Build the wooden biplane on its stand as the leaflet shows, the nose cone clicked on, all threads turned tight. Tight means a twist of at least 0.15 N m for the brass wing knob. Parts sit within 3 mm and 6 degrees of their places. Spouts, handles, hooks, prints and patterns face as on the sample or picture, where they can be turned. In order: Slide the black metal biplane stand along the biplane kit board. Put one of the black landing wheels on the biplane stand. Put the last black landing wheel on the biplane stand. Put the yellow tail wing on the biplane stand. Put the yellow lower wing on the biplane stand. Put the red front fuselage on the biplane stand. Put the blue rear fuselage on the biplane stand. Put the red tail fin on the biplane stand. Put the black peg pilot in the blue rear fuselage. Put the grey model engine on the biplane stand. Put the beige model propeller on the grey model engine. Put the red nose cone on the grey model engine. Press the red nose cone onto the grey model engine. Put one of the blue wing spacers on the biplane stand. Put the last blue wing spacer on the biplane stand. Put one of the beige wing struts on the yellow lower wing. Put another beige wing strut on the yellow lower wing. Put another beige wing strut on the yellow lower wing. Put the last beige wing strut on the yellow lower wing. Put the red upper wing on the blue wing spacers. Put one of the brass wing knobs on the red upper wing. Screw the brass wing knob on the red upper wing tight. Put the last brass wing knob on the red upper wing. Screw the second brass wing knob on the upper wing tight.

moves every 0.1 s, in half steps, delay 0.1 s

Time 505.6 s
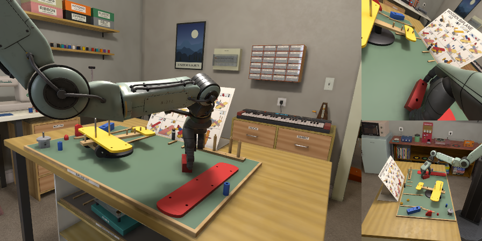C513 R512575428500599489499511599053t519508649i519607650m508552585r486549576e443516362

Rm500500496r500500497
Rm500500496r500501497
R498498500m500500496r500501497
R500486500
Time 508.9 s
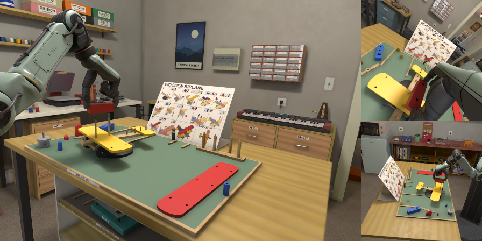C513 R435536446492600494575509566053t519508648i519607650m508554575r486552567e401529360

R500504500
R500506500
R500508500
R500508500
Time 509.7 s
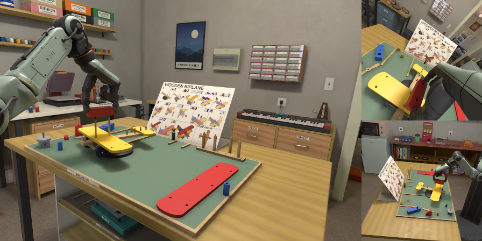C513 R434539446492600496575508566053t519508648i519607650m508554575r486552567e401529357

R499504496506500499500
R499506496506500499500
R499508496
R498508498502500500500
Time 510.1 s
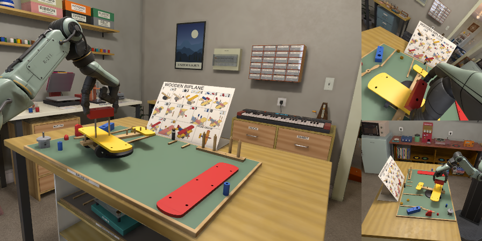C513 R434540445492600501575505566053t520509648i519607650m508554575r486552567e400530353

R498512498
R498512500
R498508502496500499500
R500506502494500501500
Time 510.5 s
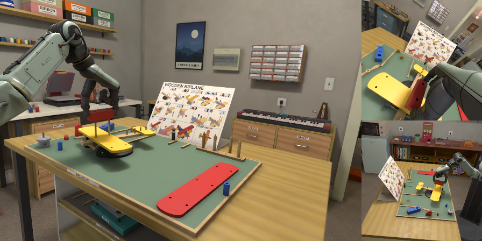C513 R434542445492600501575505566053t519509648i519607650m508554575r486552567e399531352

R500504502494500501500
R500504502494500501500
R499504504
R500502502496500499500
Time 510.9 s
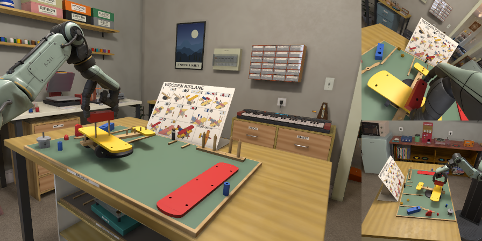C513 R434543446492600497575508566053t519509648i519607650m508554575r486552567e400530354

hold
hold
hold
R500510500
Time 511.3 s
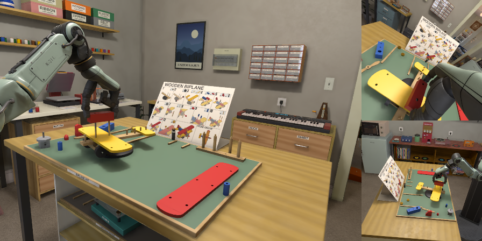C513 R434543446492600495575509566053t519509648i519607650m508554575r486552567e400530356

R500522500
R500534500
R500544500
R500546498
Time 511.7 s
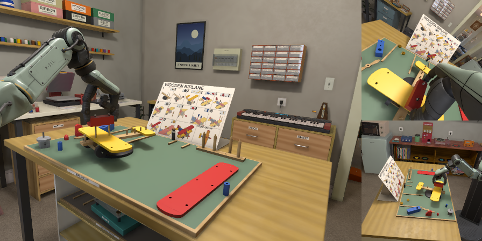C513 R434549446492600495575509566053t519509648i519607650m508554575r486552567e399531352

R498542498
R500530500502500500500
R500518500
R500508500
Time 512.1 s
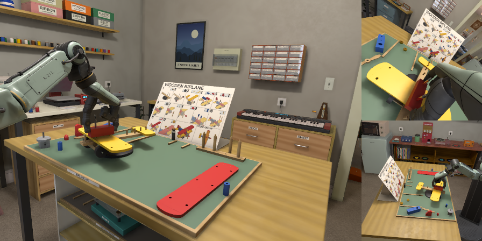C513 R434557446492600495575509566053t519509648i519607650m508554575r486552567e398531349

hold
hold
hold
hold
Rt501512500i501487500
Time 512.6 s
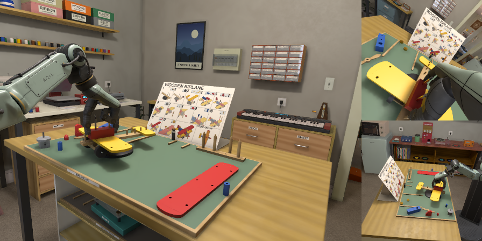C513 R434558446492600496575509566053t519509648i519607650m508554575r486552567e398531349

R500500500t499500500i500499500
Rt500499500i500501500
hold
Rt501500500i500501500
Rt500499500
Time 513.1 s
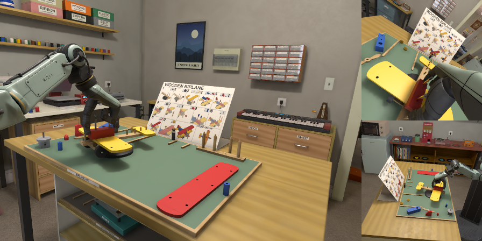C513 R434558446492600496575509566057t519506648i519610650m508554575r486552567e398531349

Rt500495500i500504500m500500501r500500501
Rt500490500i500508500m500499506r500498506
Rt500492500i500506500m500499507r500497508
Rt500496500i500501500m500500507r500497508
Ri500497500m500500507r500499506
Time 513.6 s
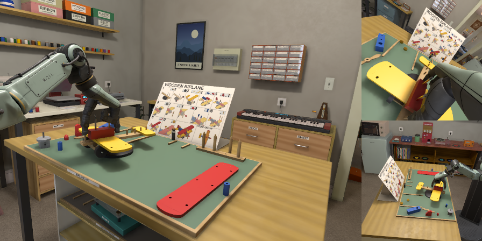C513 R434558446492600496575509566068t519498648i519617650m508553581r486549573e398531349

Rt500501500m500499506r500500504
Rm500499504
Rm500500502
Rr500500501
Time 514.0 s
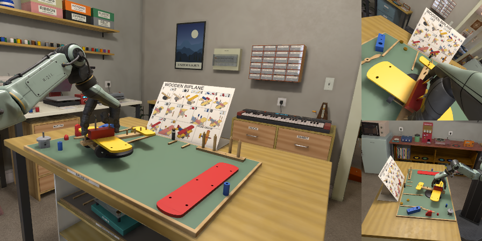C513 R435558446492600496575509566066t519498649i519614650m508552589r486548579e398531349

R500492500t500504500i500496500m500500501
R502480500t500507500i500493500
R516468501500498500500t500510500i500490500
R543462498500492498500t500511500i500490500
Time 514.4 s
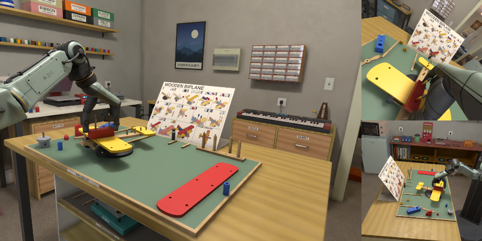C513 R436554446492600496574509566055t519505649i519607650m508552590r486548580e399531350

R558460503501482494500t500511500i500490500
R556458517502468490500t500511500i500490500
R541460530505456487500t500510500i500489500
R525466539507452483500t500501500i500497500
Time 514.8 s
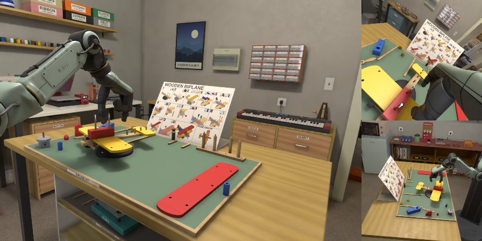C513 R448545449500600496557503582035t519519649i519593650m508552590r486548580e404529356

R510472543507450483500t501508499i501491499m500500498r500500498
R502478545507448485500t501500500i500498500m499500500r501500500
R497484546507448485500t500503500i500498500m500500501
R493488550507450483500t500504500i500495500m500500501r500500501
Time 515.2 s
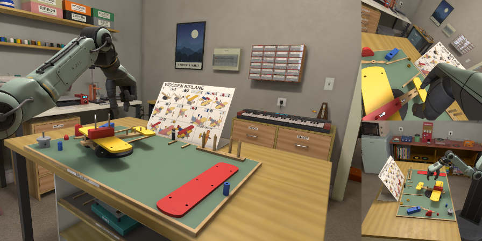C513 R450540460512599504521494598029t520522648i520589650m508552589r487548579e408528361

R484492550507450485500t501514498i502486498m500500497r500500497
R480496551509450485500t500500501i500501500m500501500r499500500
R478500553509450485500t499496501m500500501r500500501
R474502552508450487500m500500502
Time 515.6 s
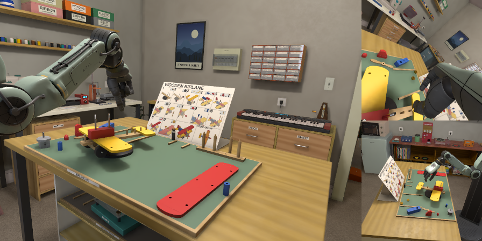C513 R447538470520597514486489598021t520528648i521584649m508553588r486548578e410526365

R472506554508452487500
R470508553508452487500
R465512555508452487500
R465516555508454487500
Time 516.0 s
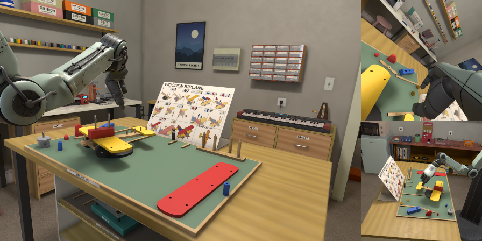C513 R440540485523593529446487583027t519524649i520588650m508552590r487548580e413522374

R463518554508456487500
R461522556508456487500
R461526556508458489500
R459528555508460489500
